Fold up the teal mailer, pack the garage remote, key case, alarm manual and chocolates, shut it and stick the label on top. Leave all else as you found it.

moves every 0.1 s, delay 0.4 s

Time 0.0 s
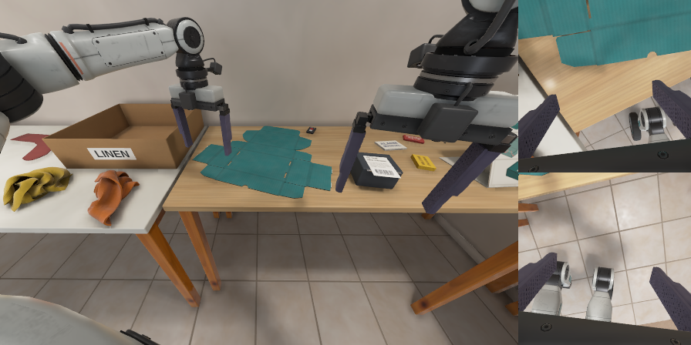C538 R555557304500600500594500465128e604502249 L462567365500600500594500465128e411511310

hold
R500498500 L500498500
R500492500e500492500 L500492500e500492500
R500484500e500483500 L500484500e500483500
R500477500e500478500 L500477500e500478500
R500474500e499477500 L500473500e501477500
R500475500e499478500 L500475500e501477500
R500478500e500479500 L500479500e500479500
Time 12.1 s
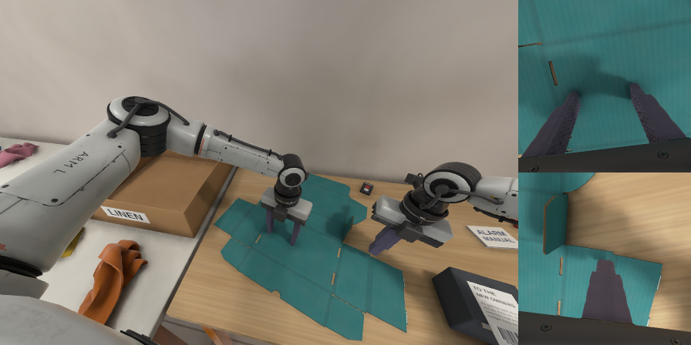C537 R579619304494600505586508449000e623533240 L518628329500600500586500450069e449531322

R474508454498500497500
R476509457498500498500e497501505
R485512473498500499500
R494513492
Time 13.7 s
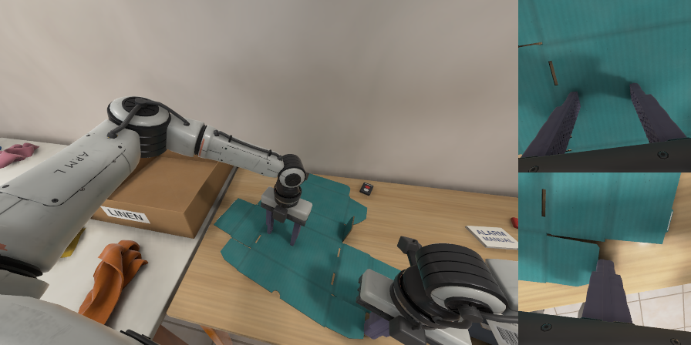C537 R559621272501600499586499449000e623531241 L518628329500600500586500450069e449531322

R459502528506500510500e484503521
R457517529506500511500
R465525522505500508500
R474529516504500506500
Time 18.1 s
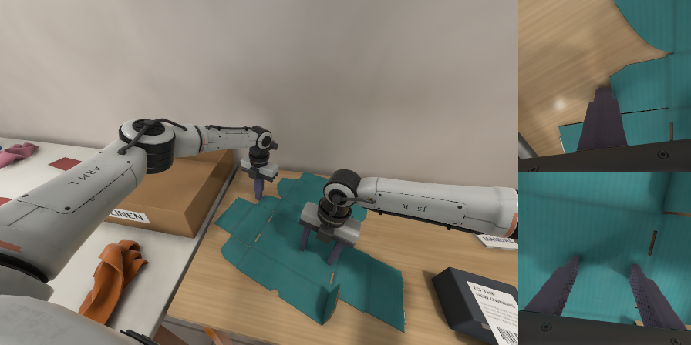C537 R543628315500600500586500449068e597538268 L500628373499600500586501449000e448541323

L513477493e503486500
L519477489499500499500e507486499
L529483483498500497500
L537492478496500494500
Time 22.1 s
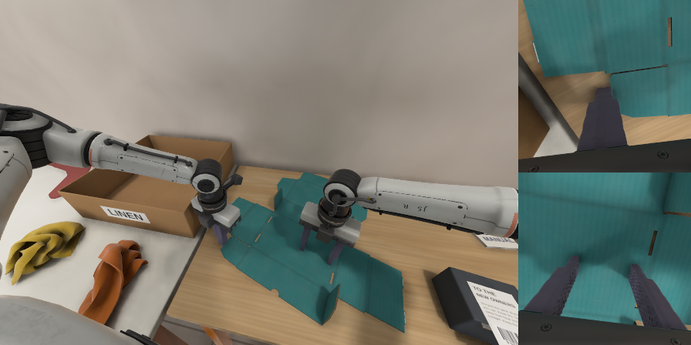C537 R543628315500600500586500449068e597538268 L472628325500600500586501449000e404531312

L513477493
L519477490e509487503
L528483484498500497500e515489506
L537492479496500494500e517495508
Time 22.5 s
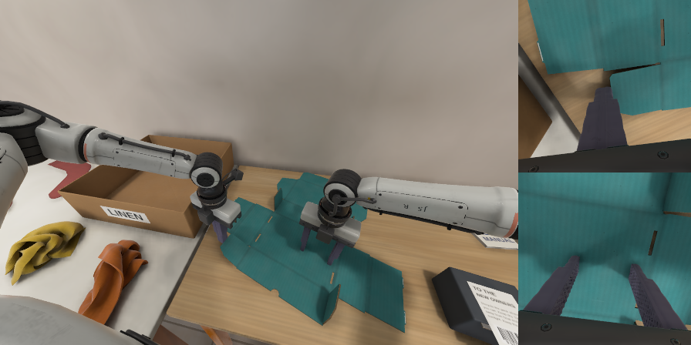C537 R543628315500600500586500449068e597538268 L473621324499600500586501449000e404529312

L541504476494501491500e518503509
L540511477494501490500
L534522480495500492500
L526530485497500495500
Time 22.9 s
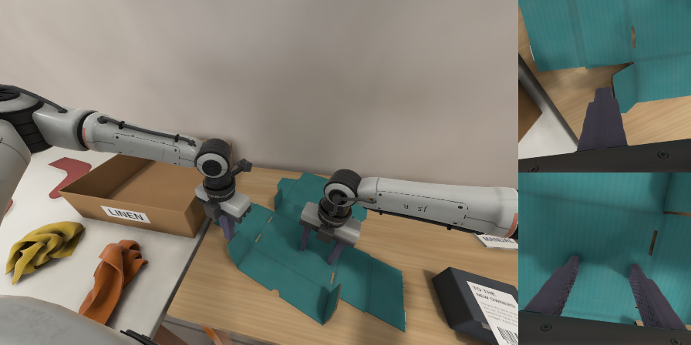C537 R543627315500600500586500449068e597537268 L486614317504600497586495449000e410525314

L515528492498500497500
L507521497
L502511499
L501505500
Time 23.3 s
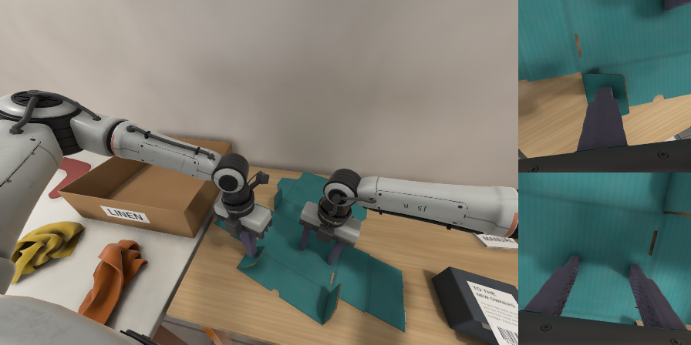C537 R543627315500600500586500449068e597537268 L499624309514599491585484449000e418530318

L501494500
L501482497500500500500e498488498
L497474484501500501500e497482497
R500507499 L494474469502500502500e500482497
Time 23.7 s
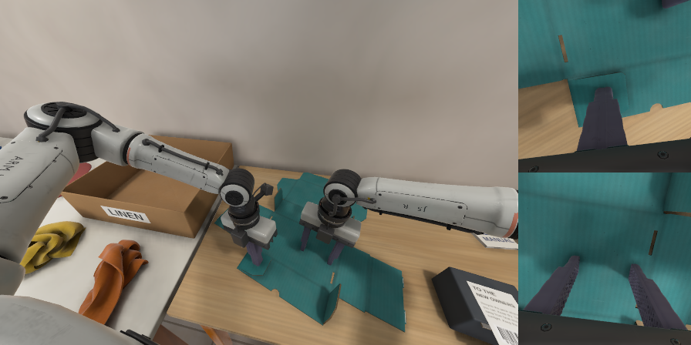C537 R543628315500600500586500449068e597538268 L500626309515599491585483450000e420533319

R499500501 L499483460502500503500e514485501
R499493503500500501460 L508493458502500504500e532488506
R502492505501500504460 L521499463502500504500e550492508
R507495505502500507460 L533501469502500503500e561495506
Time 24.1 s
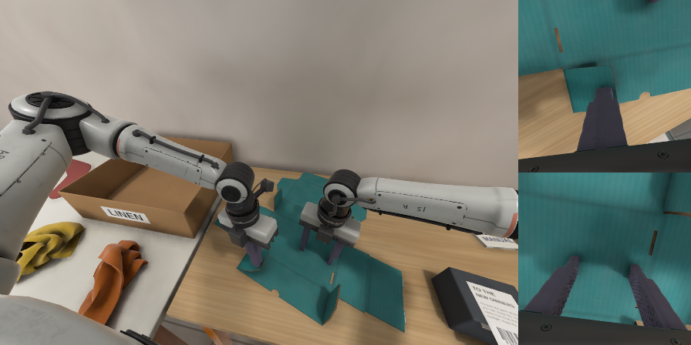C537 R543628315500600500586500449068e597538268 L499617301513599493585485449000e419527318

R510499505502501509500 L540503473501500503500e564498502
R510499505502501510462 L541504475501500503500e564501496
R510499505502500510500 L541506476502500502500e561503491
R509499505502500509500 L540508477502500502500
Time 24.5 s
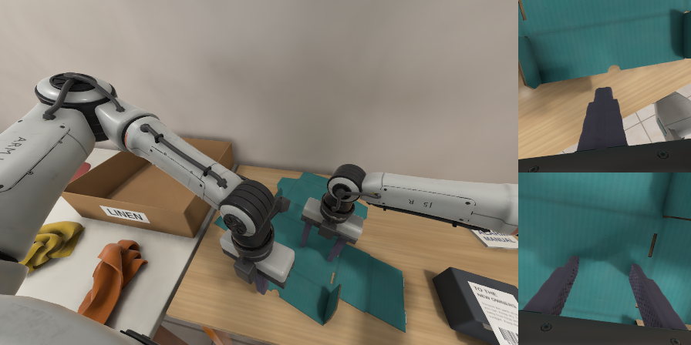C538 R544625316493600502586507449051e600537266 L509615283507600497586492449000e439522321

L540510480502500502500
R502502501501500502500 L536512484502500502500
R500509500 L522508491
R500515500
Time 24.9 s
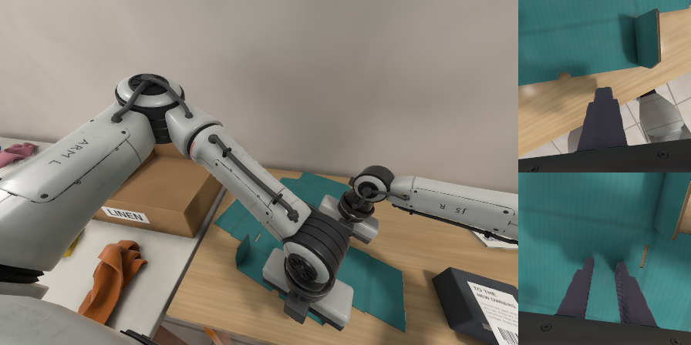C538 R548625319479598504584520449024e608541260 L527618273502600500586498449000e466524317

R499512500 L500501501
hold
L500501501500500500500
hold
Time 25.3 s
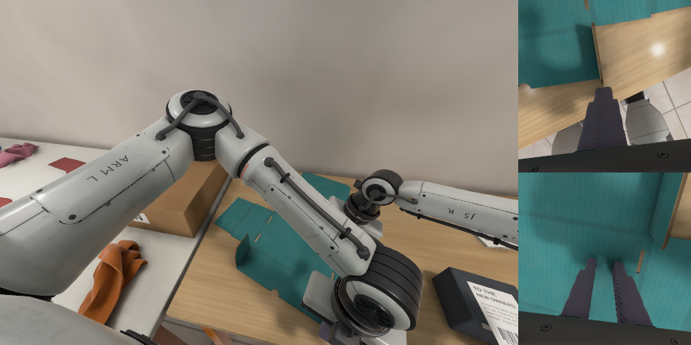C537 R549627319479598505583521449024e609542259 L535621270501600502586500449000e479527313

hold
L501500501
L502499503
L505491508502500499500
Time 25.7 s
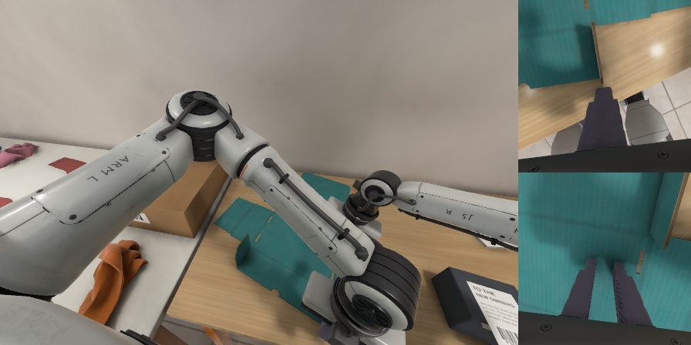C537 R549627319479598505584520449024e609542259 L535621270501600502586500449000e479527313

L508482514503500498500
L510479517504500498500
L512481520505500497500
L514483524506500497500e497484497
L515486527507500496500
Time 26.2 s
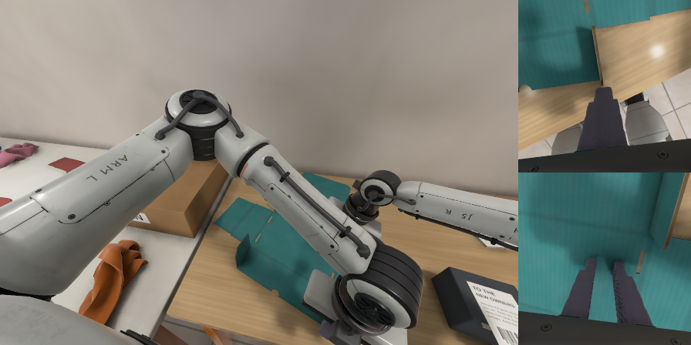C537 R549627319479598505584520449024e609542259 L537617273503600504586500449000e478525313

L516491528510499494500
L516496529513500492500
L515500526514504491500
L514502522512507492500
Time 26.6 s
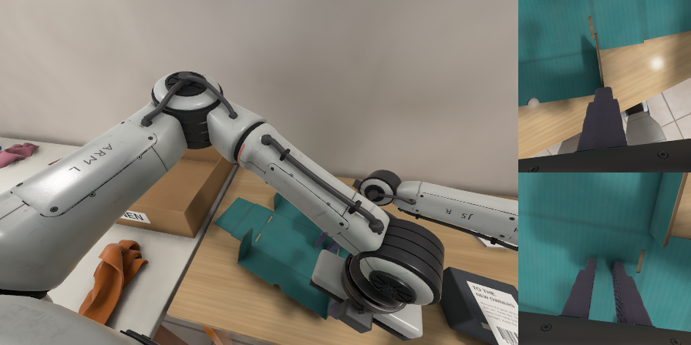C537 R549627319480598505584520449023e609542260 L541609280506599510586500449000e477519312

L512503518510511493500
L510502515509515493500
L509502514508517493500
L509503514507516493500e487499506
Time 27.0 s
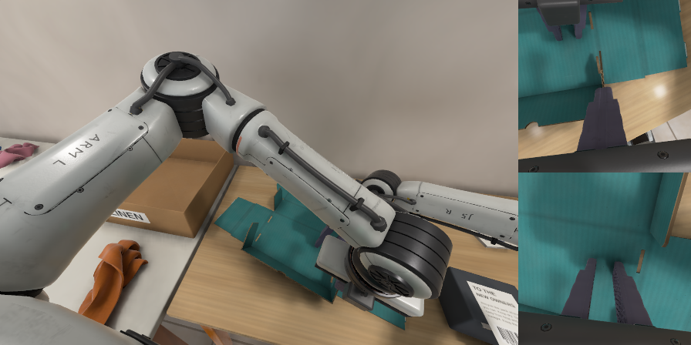C537 R549627319480598506584520449023e609542260 L547607290518595527584500446000e477515311

L509505513506516493500e485500507
L509506512506516494500
L505508508503510496500
L502510504
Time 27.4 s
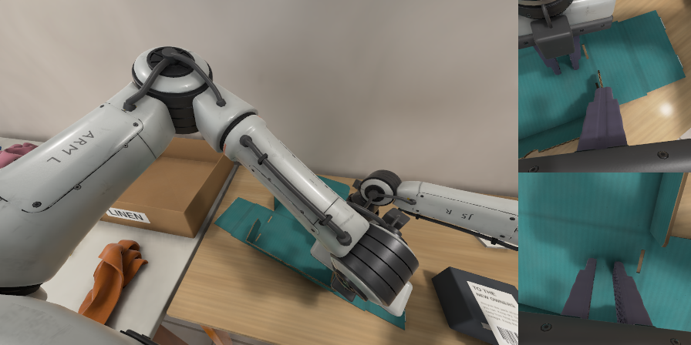C537 R549627319480598505584520449024e609542259 L551607296536587533568500427000e472515313

hold
hold
hold
R499504500
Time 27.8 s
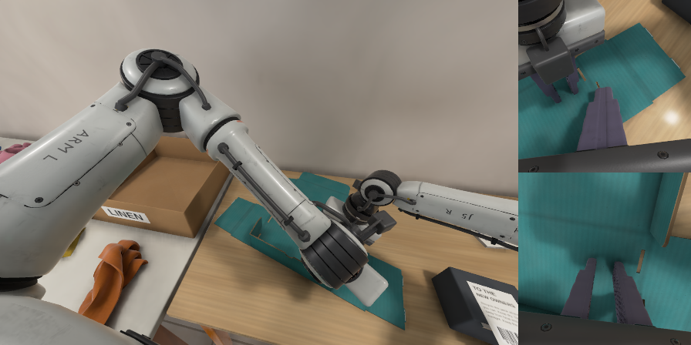C537 R549627319480598505584520449023e609542259 L554609300547582532556500417000e468516315

R502498503499500500476
R512491518499500496500e491492509 L498507498
R524485536500500492500e481487516
R527483542499500490500
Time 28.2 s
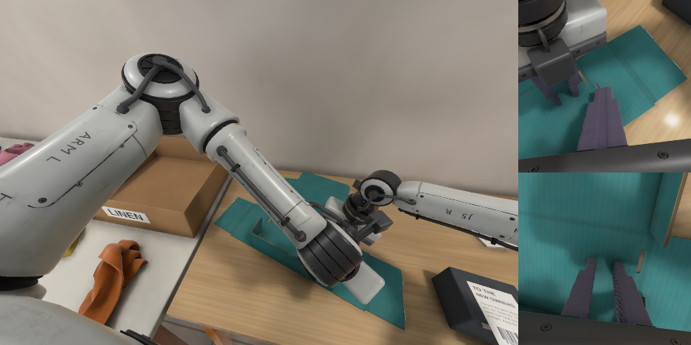C537 R549626319479598505584520449023e609542259 L554609300547582532556500417000e468517315

R530484542499500489500
R532487542500500489500
R535492538500500490500
R538503518
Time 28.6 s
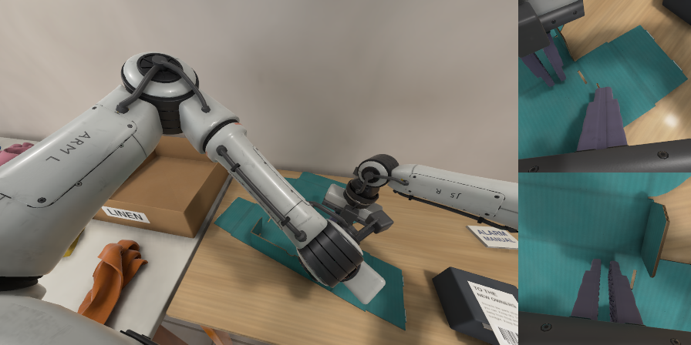C538 R557621331489599503585511449000e601538265 L554608300547582532556500417000e468516315

R538509498
R523500487501500499500
R502485485
R490478484 L497507497499500501500
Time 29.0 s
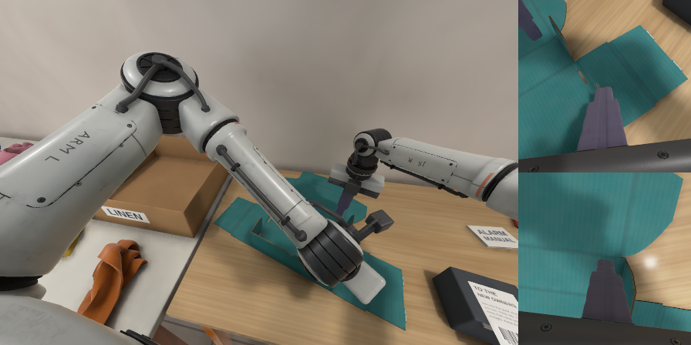C538 R572618345501600502586500449000e590538272 L554608300547582532556500417000e468516314

R487480481
R487483478
R486487477 L499506499
R485492475498500501500
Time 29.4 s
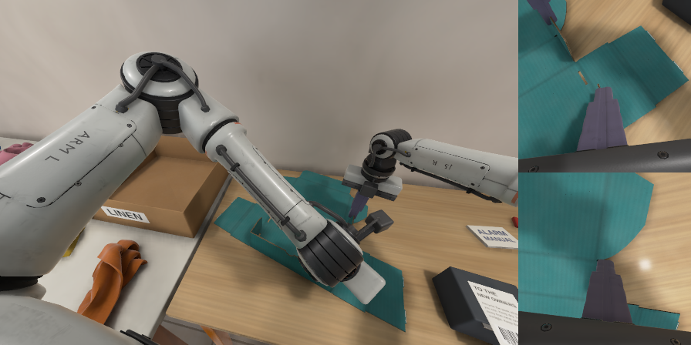C538 R576613339502600504586500449000e599534267 L554609300547582532556500417000e468516315

R483496472e509490491
R483501471497500502500
R483506471497499502500
R484509473497492501500
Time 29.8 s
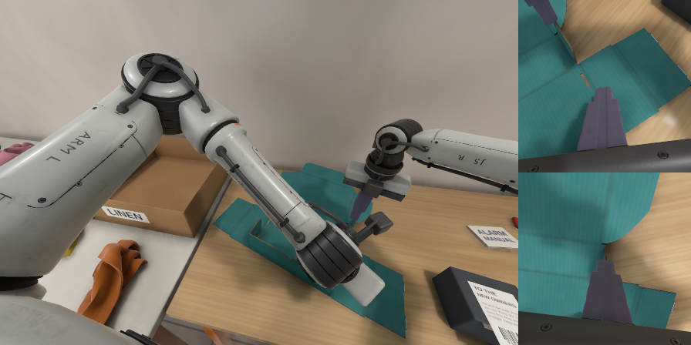C538 R571606331503600505586500449000e604529262 L554609299547582532556500417000e468516315

R485510476498485501500
R486512477498481501500
R487513478498480501500
R487515479498480501500
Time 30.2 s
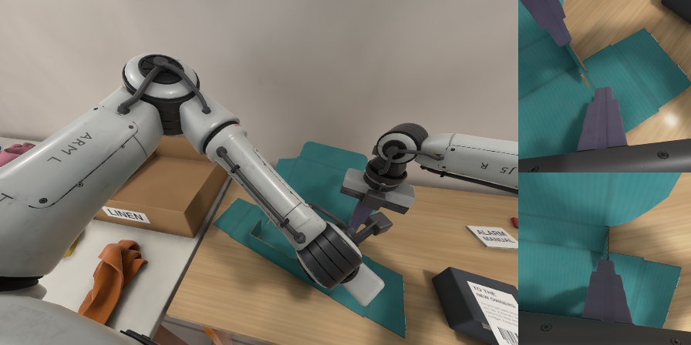C537 R564605319501600503588500453000e608526258 L554609299547582532556500417000e468517315

R489517481498482500500
R494515488498489500500
R498510496
R500506500499499501500
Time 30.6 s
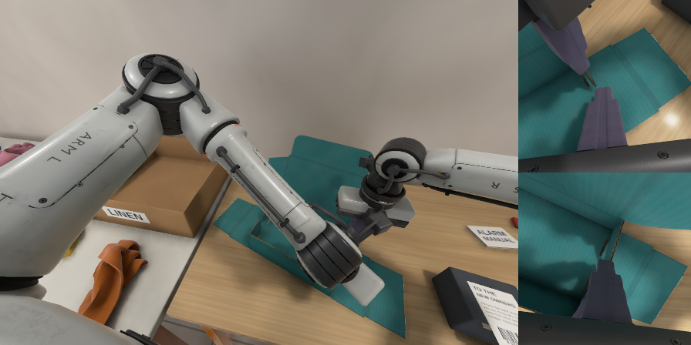C537 R558609310500600502598500480000e610528256 L554609299547582532556500417000e468517315

hold
hold
R500504500
R499503500
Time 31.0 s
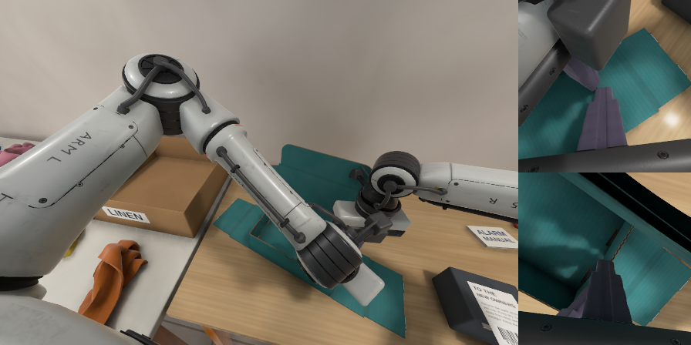C537 R557612307501600501599500490000e611529256 L554609299547582532556500417000e468517315

R498504496
R496505493
R496508494
R498508498 L499504500
L497499499
L493492498
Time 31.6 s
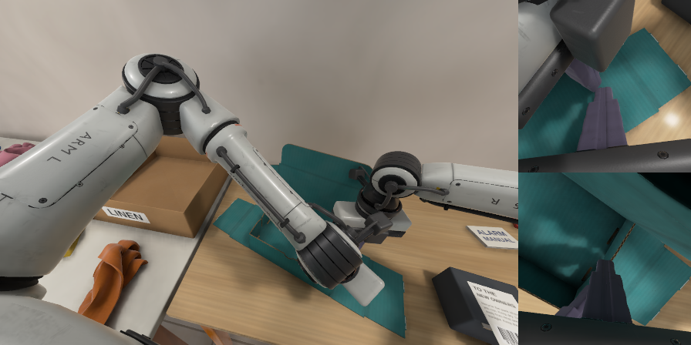C537 R556612305500600501599500490000e611529256 L554609299547582532556500417000e468517315

L478486501499499502500
L463484506497497503524e465481503
L459486509494494506500e463480501
R499507498 L462489511491491509500e468483499
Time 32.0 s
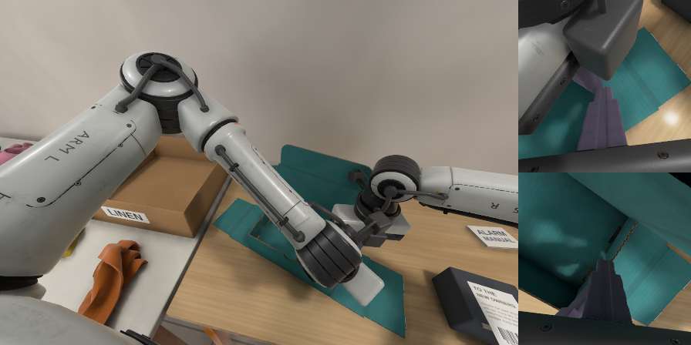C538 R556613305500600501599500490000e611530256 L552608299547583532556500417000e467515315

L467493517489490511500
L470497523488489511500
L471500526488489511500
L472500527489489512500
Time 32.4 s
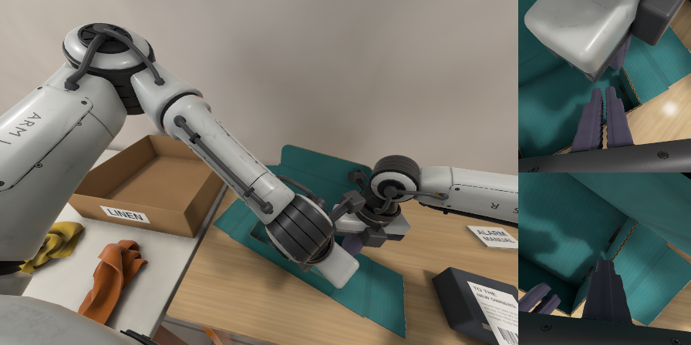C537 R556613305500600501599500490000e611530256 L534601303535590527564498424024e452508315

L472500527489489512500
L473500527489490511500
L472501528490490510500e492506502
L472502529491491510500e494506502
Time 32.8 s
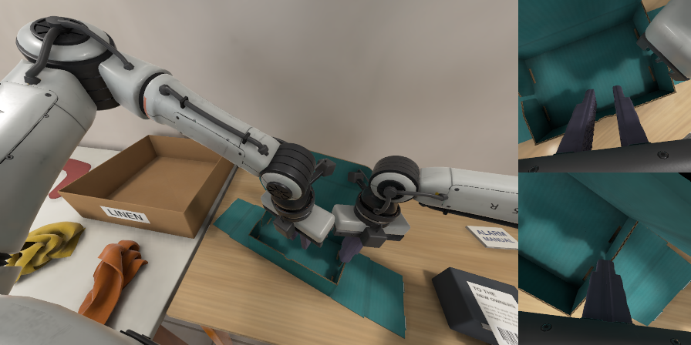C538 R556613305500600501599500490000e611530256 L523601313518597516575497434024e442509316

L471505533494494506500e488509502
L472512536e483512503
L481528528e490517505
L492543517e502522507
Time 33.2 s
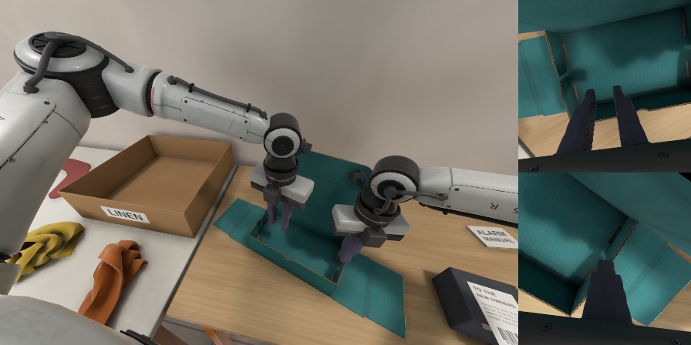C537 R556613305500600501599500490000e611530256 L510601326501600500585500447024e438512317

L499551508e509523507
L501550502
L502536500
L502520499
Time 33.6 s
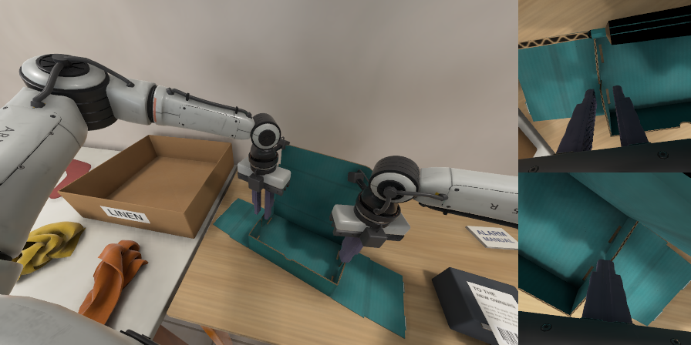C537 R556613305500600501599500490000e611530256 L503615337500600499585500448024e434519320

L501508500
hold
L500502500500500500476
hold
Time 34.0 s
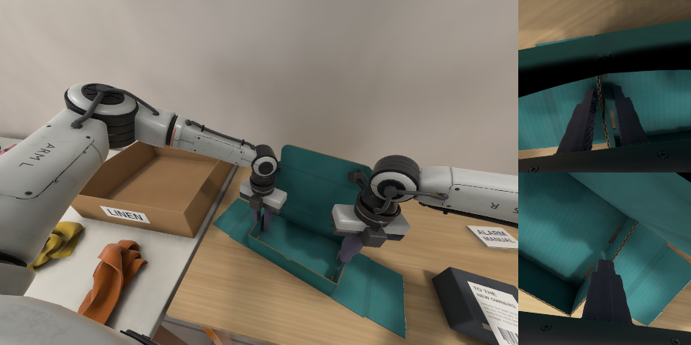C538 R556613305500600501599500490000e611530256 L503628337500600500585500448024e437527322

hold
hold
hold
hold
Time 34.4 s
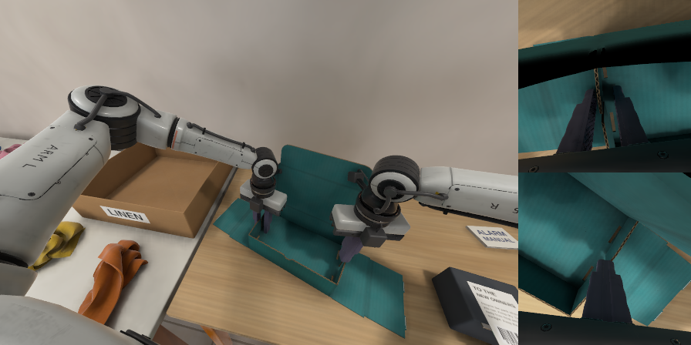C537 R556613305500600501599500490000e611530256 L503628337500600500585500448013e437527322

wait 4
L500504500
L500508500
L500510500
hold
hold
R499499498
R499492498498501501500
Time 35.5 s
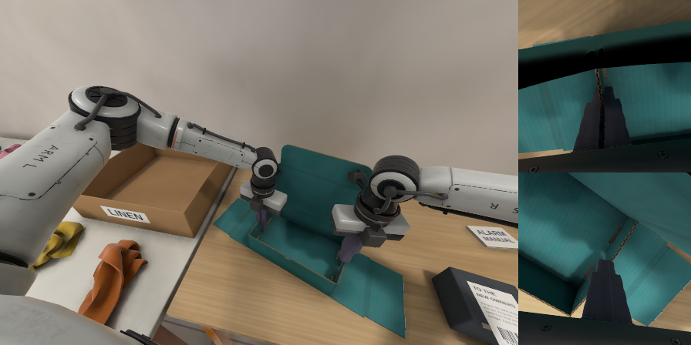C537 R556613305500600501599500490000e611530256 L503628337500600500585500448002e438528322

R502493499499506500500e502494497
R506498499500512500500e502493496
R507501498500515500500e505497494
R508502497499515500500e505501495
R508502497499514500500e505501495
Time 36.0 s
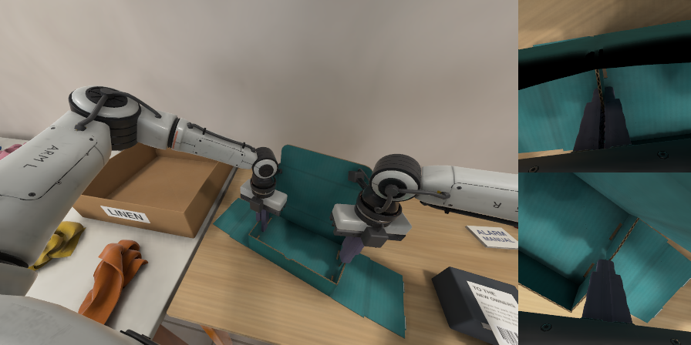C537 R556611304500600500599500488000e611528256 L503628337500600500585500448002e438527322

R507502497500514500500e505499494
R507502497500515500500e505499494
R507504497500514500500e504500495
R503515499500508500500
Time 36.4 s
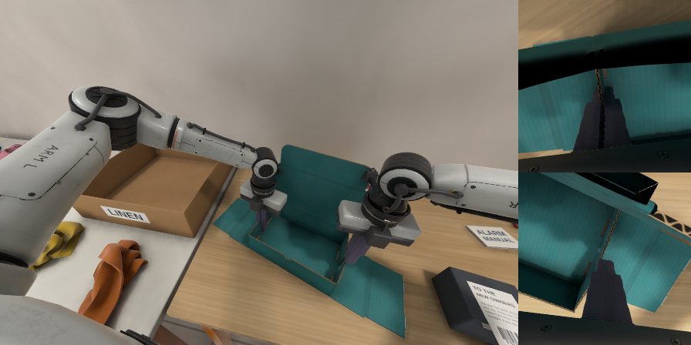C537 R559611302500600500594500465000e613528253 L503628337500600500585500448002e438528322

R499524502500503500500
R492519506
R488507509
R490501507
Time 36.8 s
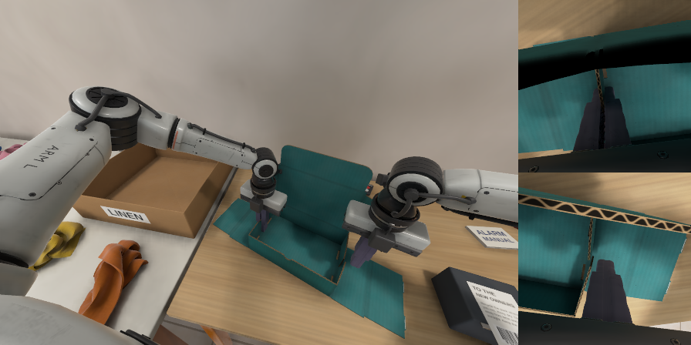C537 R561612301500600500586500449000e615529252 L503628337500600500585500448002e438528322

R499501501
R516500491
R534499479
R544499473
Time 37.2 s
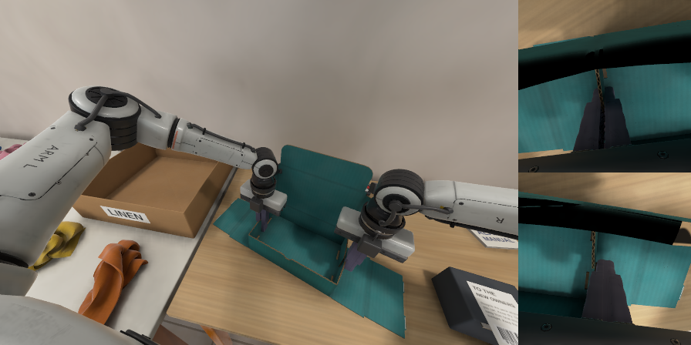C537 R558618303501600500585499448000e612531256 L503628337500600500585500448002e438528322

R545500472e528498454
R544501472499500500500e523500455
R542503474e519502456
R536515478
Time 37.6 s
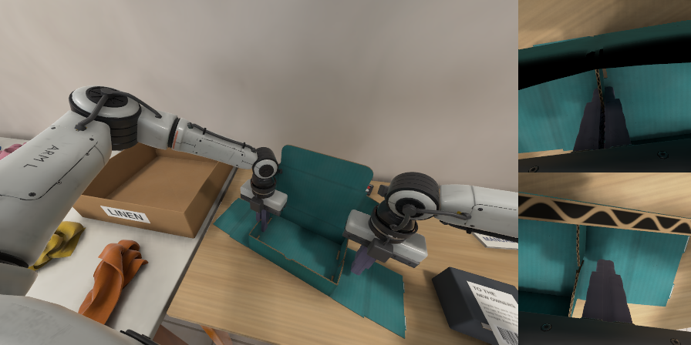C537 R567618297500600501585500448000e621531244 L503628337500600500585500448002e437528322

R527524484
R514519491
hold
hold
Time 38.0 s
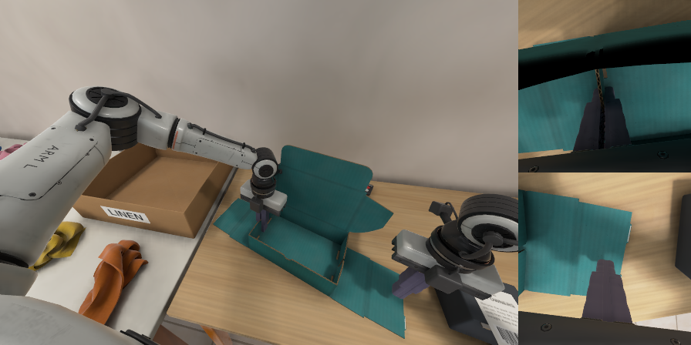C537 R588620284500600501585501448000e630532225 L503628337500600500585500448002e437528322

hold
hold
hold
R501501502
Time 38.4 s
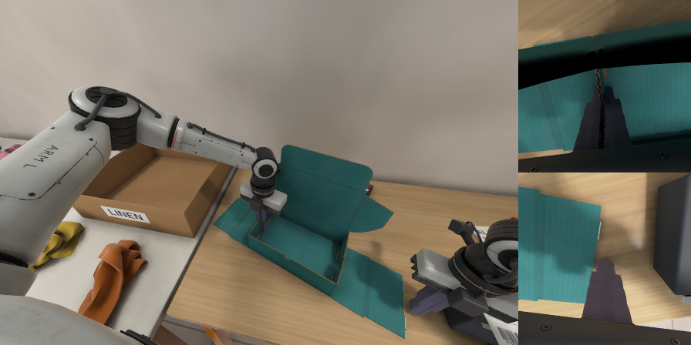C537 R591625281500600500585500448000e631534222 L503628337500600500585500448002e438527322

R501501503
hold
hold
hold
R500508501
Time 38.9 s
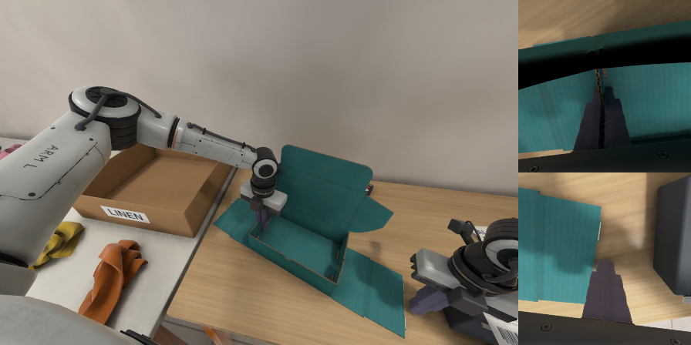C537 R591625282500600500585500448000e630534222 L503628337500600500585500448002e438528322

R500513501
R497510502
R494504504
hold
R498500502
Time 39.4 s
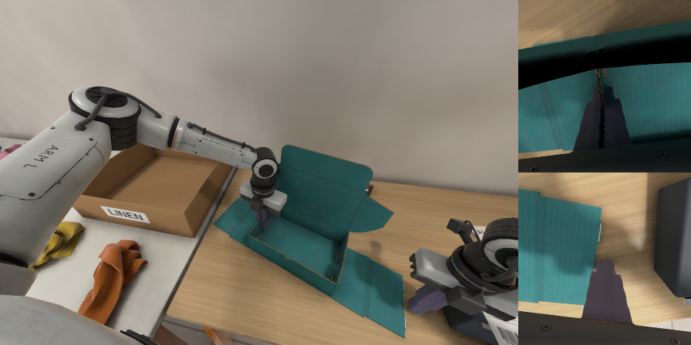C537 R591627282500600500585500448000e630535223 L503628337500600500585500448002e438527322

R498496502
R498490502501500502500
R496485503504500507500
R494483505507500513500
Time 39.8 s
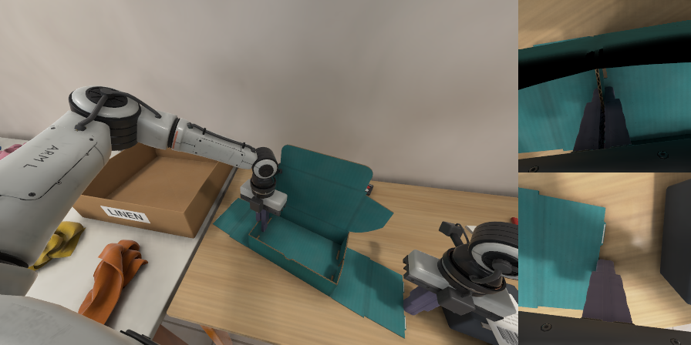C537 R590628283501600500585499448000e630536225 L503628337500600500585500448002e437528322

R492482507510500516500
R489482508511500516500
R485483510512500516500
R482486512514501515500
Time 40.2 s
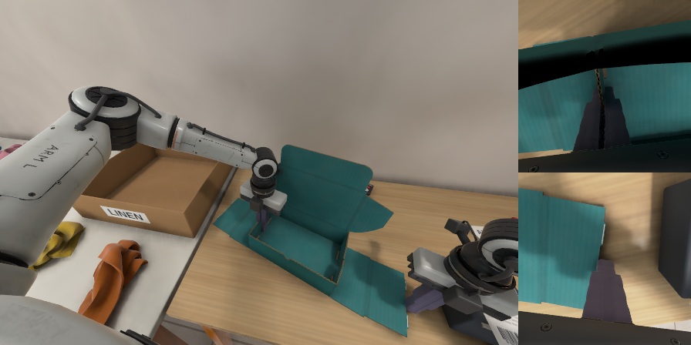C537 R590624283495600503585506448000e632535218 L503628337500600500585500448002e437528322

R480491513515502514500
R480496513516503513500
R482500512516505512500
R484502511515505511500
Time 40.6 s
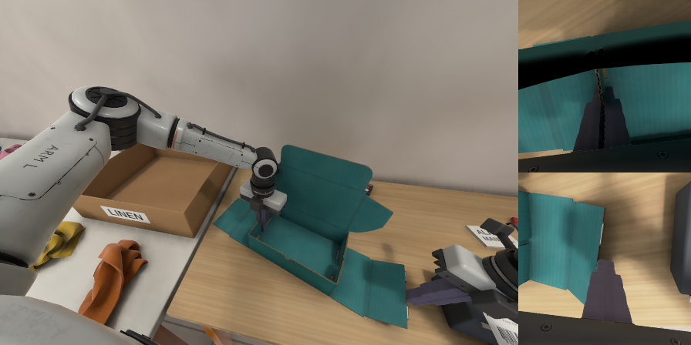C537 R585616286472594519580534451000e633538204 L503628337500600500585500448002e437528322

R485503510515505512500
R487503509514505512540
R490499507511505509540
R494495506507504506540
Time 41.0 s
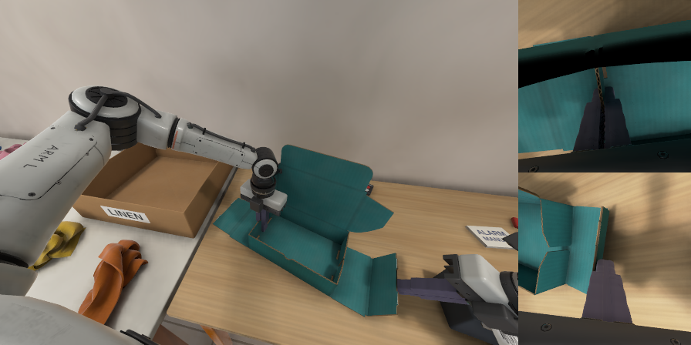C537 R577614291457579544568560459000e633541194 L503628337500600500585500448002e437528322

R497495504504502504540
R499498503501500502540
R500500502500500500540
R500500502500500500527
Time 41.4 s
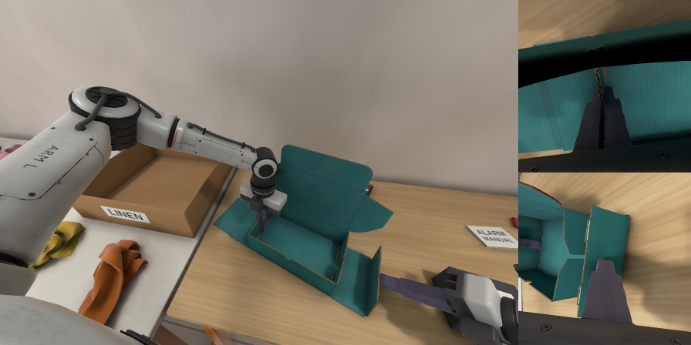C537 R573614293451564560556575466003e632543189 L503628337500600500585500448002e437528322

hold
R500501501
hold
hold
